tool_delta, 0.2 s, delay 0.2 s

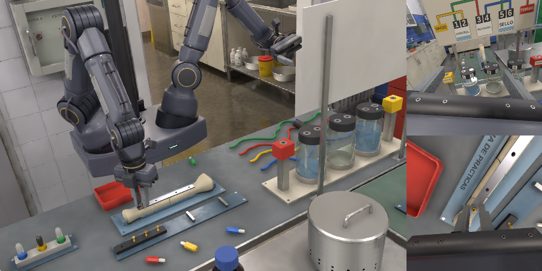R -242 689 927, 0 100 -1, 93 0 -38, 17. L 314 442 1376, 47 8 -88, -86 27 -44, 110. Base. Camera 741, -4 47 88, 100 9 0

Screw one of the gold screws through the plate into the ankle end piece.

R500500500499500397500 L500500500500500500500 B500500500
